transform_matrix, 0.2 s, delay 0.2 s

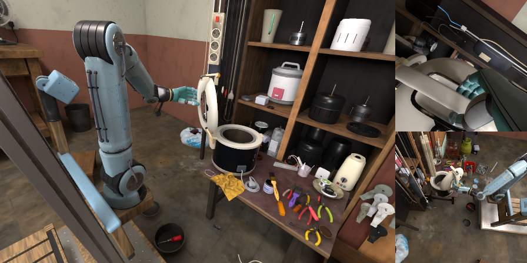R 764 20 766, 52 -84 -14, 85 53 -4, 37, tips 15 20 125, 21 72 126, 4 72 126, -12 74 122, -27 77 109. Camera 84 -601 1078, 66 59 -46, 69 -72 7
matrix: -0.113 0.845 0.523 0.764 0.100 0.533 -0.840 0.020 -0.989 -0.043 -0.145 0.766; gripper: 0.037; thumb: 0.015 0.020 0.125; index: 0.021 0.072 0.126; middle: 0.004 0.072 0.126; ring: -0.012 0.074 0.122; little: -0.027 0.077 0.109

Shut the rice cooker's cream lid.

gripper: 0.020; thumb: 0.015 0.029 0.123; index: 0.021 0.065 0.125; middle: 0.004 0.067 0.125; ring: -0.012 0.064 0.122; little: -0.027 0.070 0.109
